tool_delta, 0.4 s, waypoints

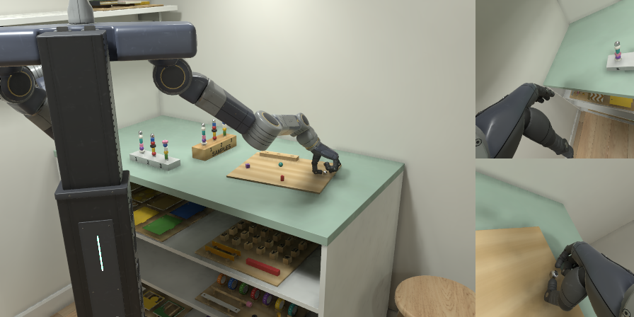R 309 674 1571, 3 100 0, 99 -3 16, 12, tips 17 27 107, 17 66 108, 6 43 74, -10 40 66, -22 39 60. L -641 465 1595, 0 100 0, 17 0 -99, 96, tips 15 12 123, 21 -106 124, 4 -106 125, -13 -107 122, -28 -104 102. Base. Camera 683, -1 36 93, 100 2 0

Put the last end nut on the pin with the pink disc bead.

R500500504500500500496t500505500i501496500m500500500r500501499l500500500 L500500500500500500500 B500500500
